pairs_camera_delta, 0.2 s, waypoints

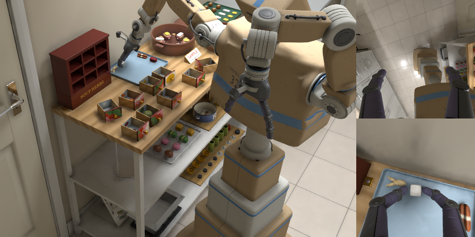R -273 -280 2142, -46 58 67, 34 -58 74, 31, tips 0 -25 145, 0 23 145. L 190 6 1191, -3 78 62, -68 -47 56, 126, tips 0 75 146, 0 -74 147. Base. Camera 1158, 4 -78 -62

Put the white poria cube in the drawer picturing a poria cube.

R: position x=+0 y=+5 z=+5 rotation rx=+0.0 ry=+0.0 rz=+0.1 grip=+4 thumb thumb_x=+0 thumb_y=-1 thumb_z=+1 index index_x=+0 index_y=+3 index_z=+1 | L: position x=+0 y=+0 z=+0 | base forward=+0 left=+0 turn_left=+0.0
